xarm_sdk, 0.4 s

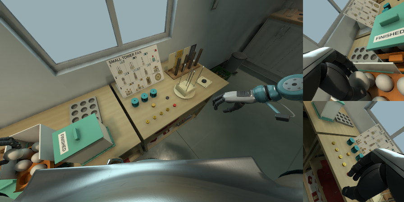R 340 -353 253, 3 2 -100, 51 86 3, 25, tips 15 27 125, 21 67 125, 5 67 125. L 196 539 237, 9 -2 -100, -96 25 -9, 34, tips 15 -22 125, 21 -72 126, 4 -70 125. Base. Head -3 55. Camera 110 -4 674, 57 -3 -82, -5 -100 0
right.set_servo_cartesian([340.4, -352.9, 252.8, 178.1, 0.7, 149.6])
right.set_gripper_position(224)
right.move_thumb(14.7, 26.6, 124.7)
right.move_index(20.9, 66.6, 125.3)
right.move_middle(4.5, 67.3, 124.9)
left.set_servo_cartesian([196.2, 538.7, 237.4, -175.0, 0.3, -104.4])
left.set_gripper_position(301)
left.move_thumb(15.5, -22.0, 124.6)
left.move_index(21.2, -71.9, 125.5)
left.move_middle(3.7, -70.1, 125.5)
base.move(0.0, 0.0, 0.0)
head.move(-3.1, 54.9)

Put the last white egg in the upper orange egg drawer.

right.set_servo_cartesian([340.4, -353.0, 252.8, 178.1, 0.7, 149.6])
right.set_gripper_position(226)
right.move_thumb(14.8, 26.4, 123.9)
right.move_index(20.8, 66.7, 125.2)
right.move_middle(4.6, 67.3, 124.9)
left.set_servo_cartesian([121.5, 528.4, 202.8, -175.2, 0.0, -110.8])
left.set_gripper_position(173)
left.move_thumb(16.1, -32.5, 122.6)
left.move_index(20.9, -65.3, 124.3)
left.move_middle(3.9, -66.3, 124.5)
base.move(-0.2, 0.2, 0.0)
